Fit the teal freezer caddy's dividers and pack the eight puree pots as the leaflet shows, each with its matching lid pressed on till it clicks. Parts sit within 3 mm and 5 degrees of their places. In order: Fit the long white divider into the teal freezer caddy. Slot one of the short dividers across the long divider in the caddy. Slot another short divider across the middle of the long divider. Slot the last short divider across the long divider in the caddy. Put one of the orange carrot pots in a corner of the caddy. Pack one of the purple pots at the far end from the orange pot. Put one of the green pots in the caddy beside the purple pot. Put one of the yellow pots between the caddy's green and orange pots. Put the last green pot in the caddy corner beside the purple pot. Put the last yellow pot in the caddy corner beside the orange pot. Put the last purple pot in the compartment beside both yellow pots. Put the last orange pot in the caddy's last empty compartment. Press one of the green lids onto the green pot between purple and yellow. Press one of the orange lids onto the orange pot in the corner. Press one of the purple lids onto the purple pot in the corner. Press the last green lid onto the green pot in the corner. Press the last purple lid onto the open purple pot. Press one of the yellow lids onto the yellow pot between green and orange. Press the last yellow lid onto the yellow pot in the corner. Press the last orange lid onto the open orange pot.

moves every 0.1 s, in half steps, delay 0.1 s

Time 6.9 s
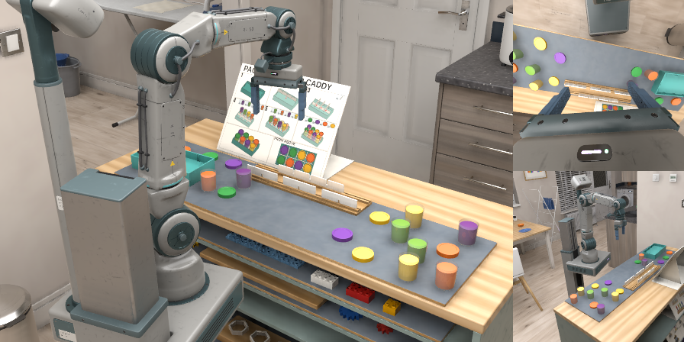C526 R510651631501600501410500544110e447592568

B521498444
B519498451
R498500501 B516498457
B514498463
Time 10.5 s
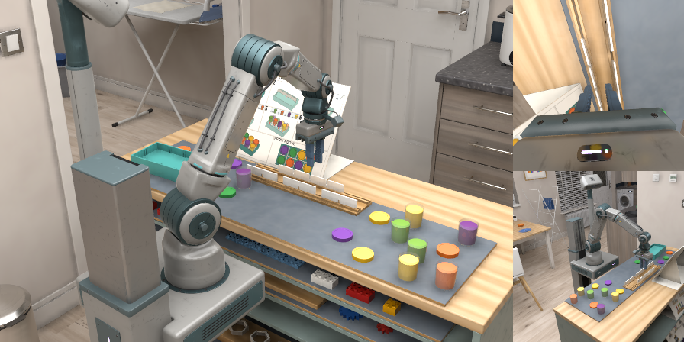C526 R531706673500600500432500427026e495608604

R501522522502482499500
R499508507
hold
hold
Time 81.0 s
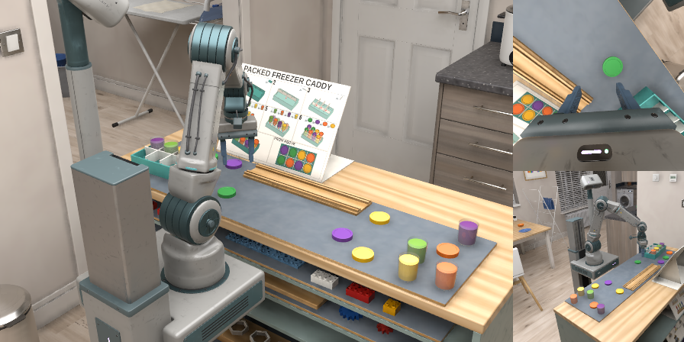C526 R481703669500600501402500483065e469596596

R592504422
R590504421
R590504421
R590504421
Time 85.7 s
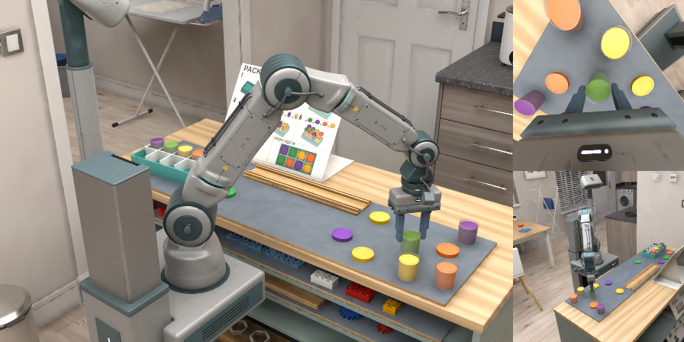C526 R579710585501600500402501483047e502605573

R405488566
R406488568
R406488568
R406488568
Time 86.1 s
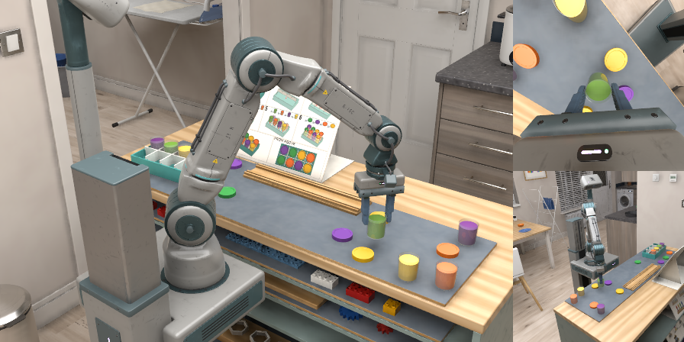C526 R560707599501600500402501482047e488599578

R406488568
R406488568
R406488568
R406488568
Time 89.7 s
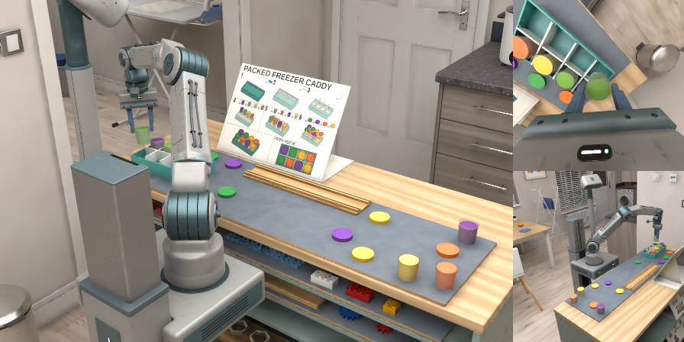C526 R400695716500600500401500483047e448623642

hold
R499526498
R500552496
R501568497
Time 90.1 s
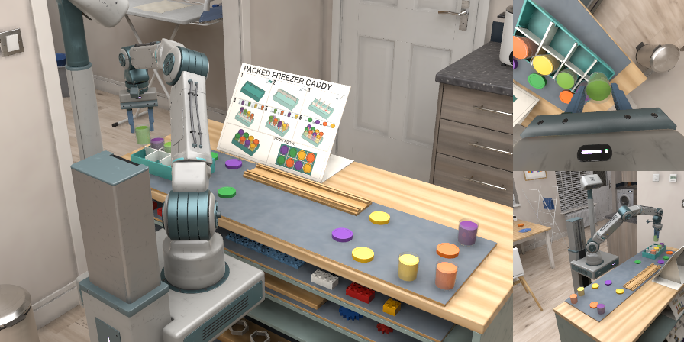C526 R400698715500600500401500483047e448624643

R502562499e507518516
R500544500
R500524500
R499508498
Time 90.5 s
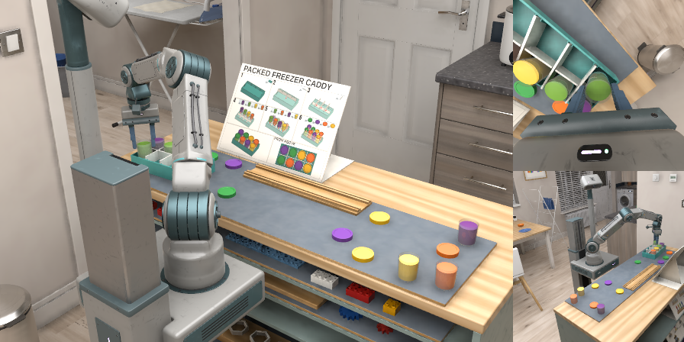C526 R401709715500600500401500483047e449626645

R499506498502498499518
hold
R500500500500500500500
hold
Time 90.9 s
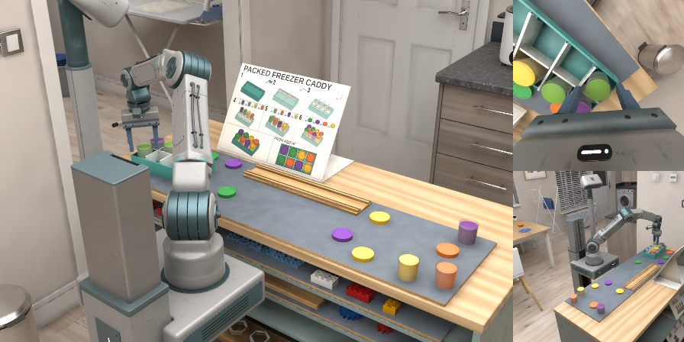C526 R400710715500600501402500482065e449626645

hold
hold
R500476500
R505454496
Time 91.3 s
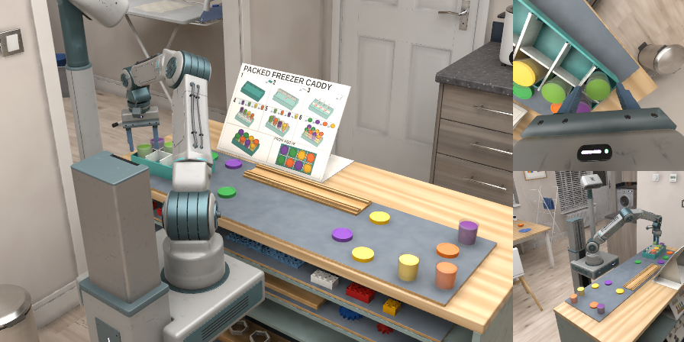C526 R400710715500600500402500483065e449626645

R530450474
R558464448
R581480431
R588494423
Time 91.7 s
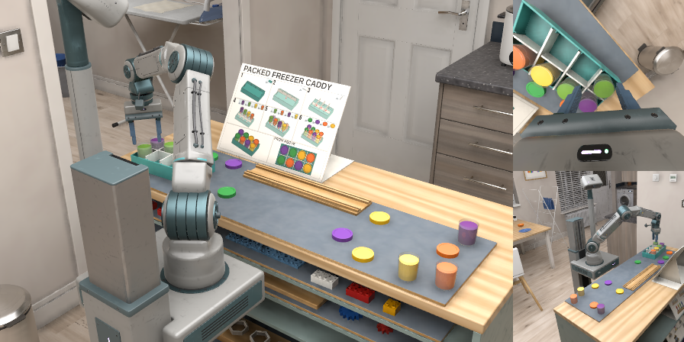C526 R408701709500600501402500483065e455616635

R590502423
R592504422
R592502422e538456422
R590504421
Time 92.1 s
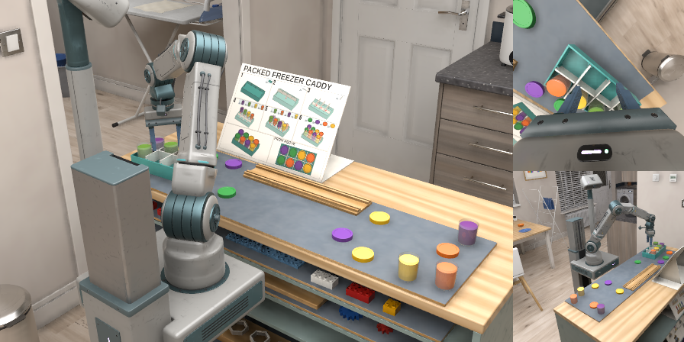C526 R426702693500600501402500483065e464605619

R590504421
R590502421498500501500
R590502421
R590504421
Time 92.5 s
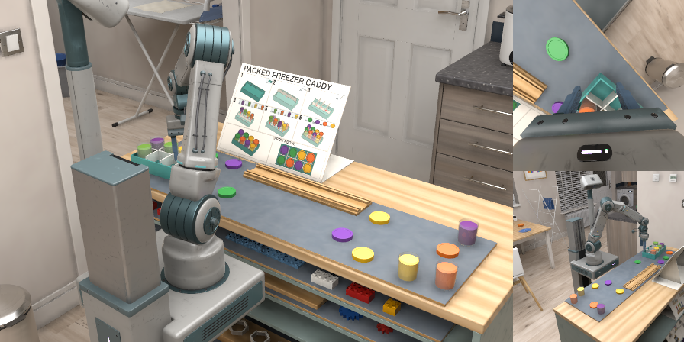C526 R445702677500600501402500483065e465598601

R588504422
R588502423
R588502423
R588504423498500501500
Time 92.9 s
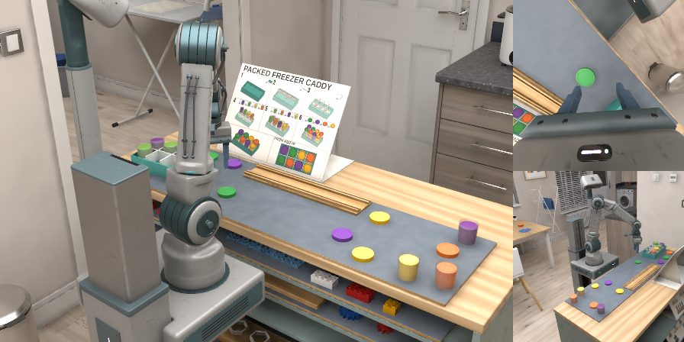C526 R463703661500600501402500483065e460593587

R590504421
R590504421
R588502422
R588502423
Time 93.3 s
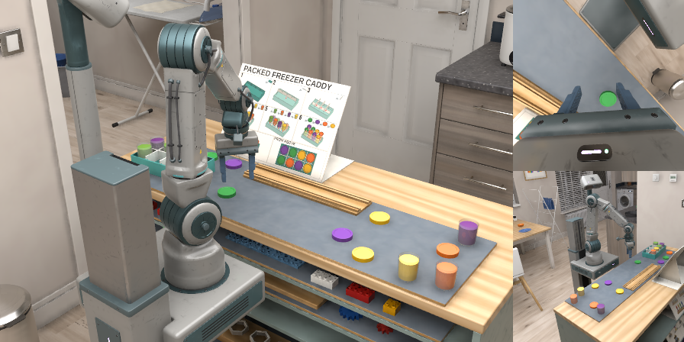C526 R481704644500600500402500483065e454592579

R588502423
R590504423500500500500
R590504423
R590504423
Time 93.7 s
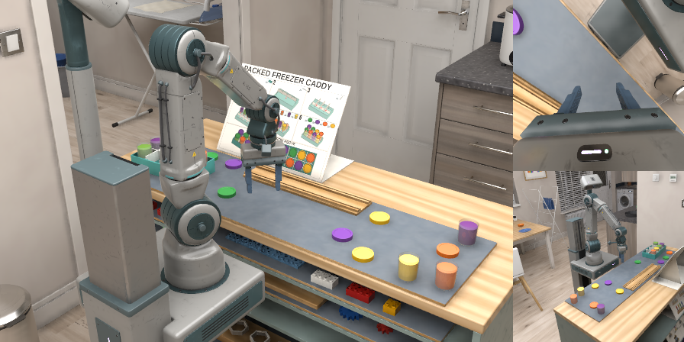C526 R499705629499600501402500483065e453592576

R590504423
R590504423
R591504424
R591504424
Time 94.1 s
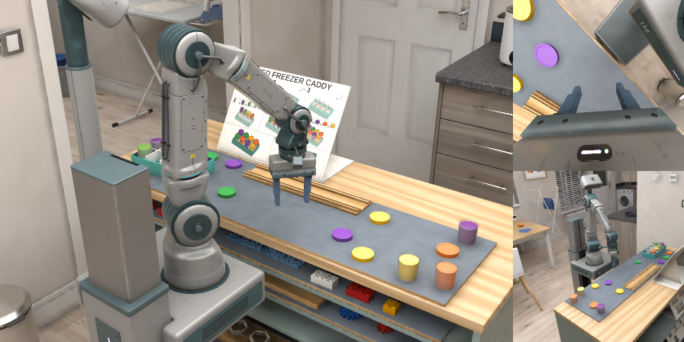C526 R518706612500600501402500483065e460592576

R590504423
R590504423
R591504424
R591504424
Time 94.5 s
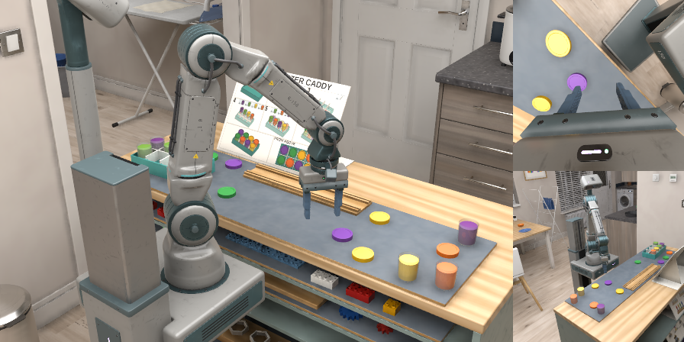C526 R536706597500600500402500482065e471594576

R592502422e570514484
R590502423500500500500e570518480
R590504423
R589506425
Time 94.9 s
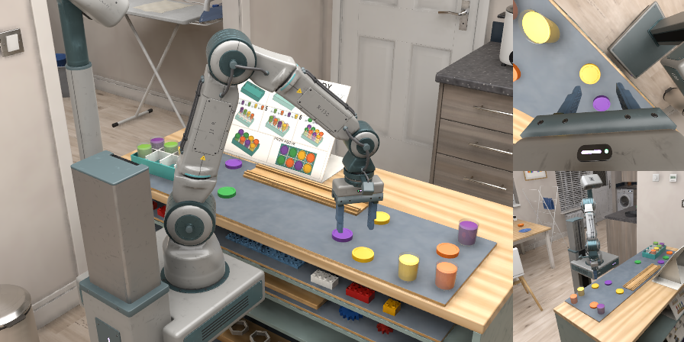C526 R554707580499600501402499482065e485598573

R589504425
R585502425
R571502438
R552502455
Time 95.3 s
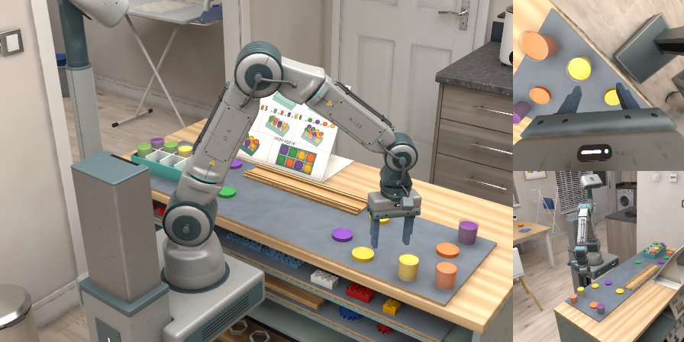C526 R572708565499600500402499482065e498604568

R527502477
hold
hold
hold
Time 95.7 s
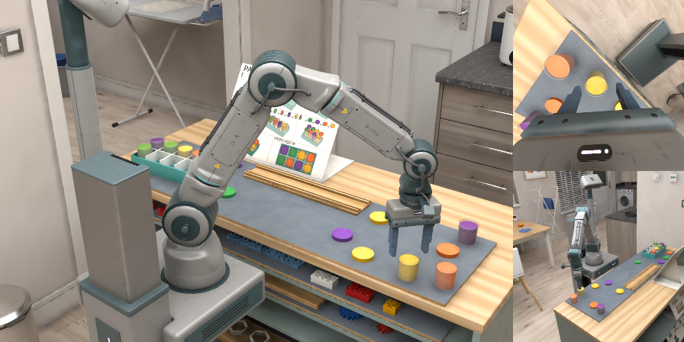C526 R577708561500600500402500483065e501605567

hold
R505516506
R509532511
R509540509
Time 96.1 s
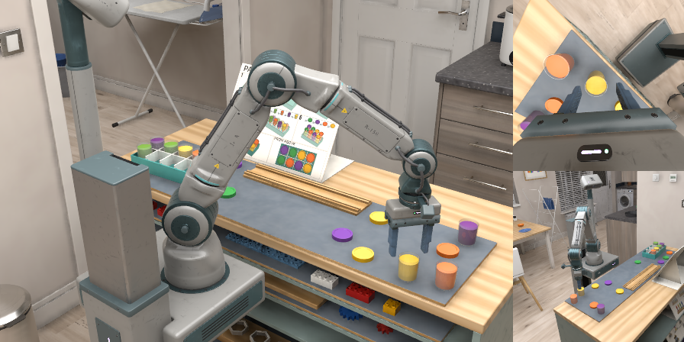C526 R578710561500600500402500482065e503606567

R503536503
R497522499
hold
R500500500
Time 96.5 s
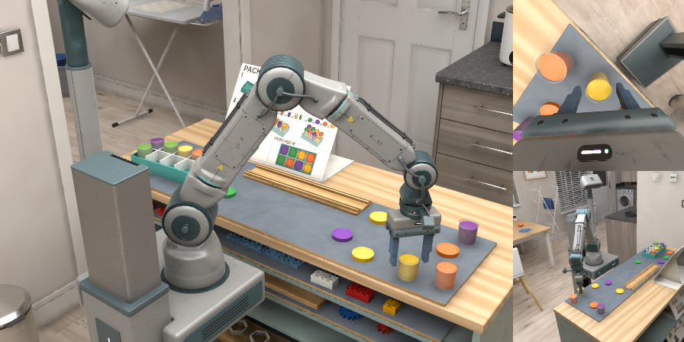C526 R578716562500600500402500483065e505608567

R500500500500500500469
hold
hold
hold
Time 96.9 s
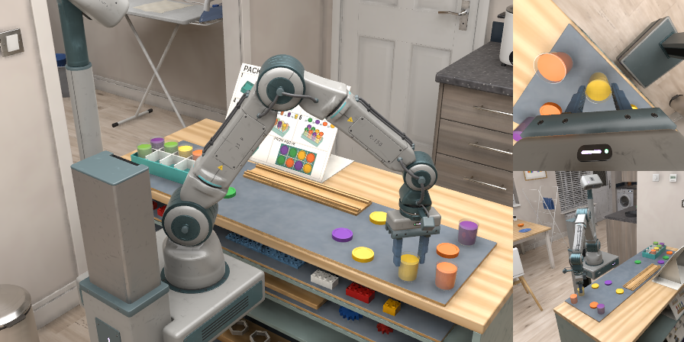C526 R578716562500600500402500483047e505608567

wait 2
R500492500
R495482504
R474468525
R449462547
